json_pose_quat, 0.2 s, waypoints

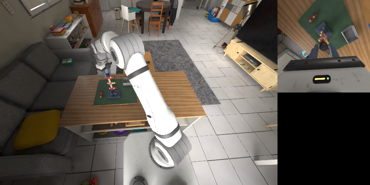R 610 336 1039, 0 1 -100, 83 -56 -1, 37. Base. Camera -2 143 1580, 60 -6 -80, -9 -100 0
{"arm": {"position": [0.610, 0.336, 1.039], "rotation": [0.004, -0.884, -0.468, -0.001], "gripper": 0.037}, "base": [0.000, 0.000, 0.000]}

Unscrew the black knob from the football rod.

{"arm": {"position": [0.609, 0.336, 1.038], "rotation": [0.004, -0.886, -0.464, 0.000], "gripper": 0.019}}
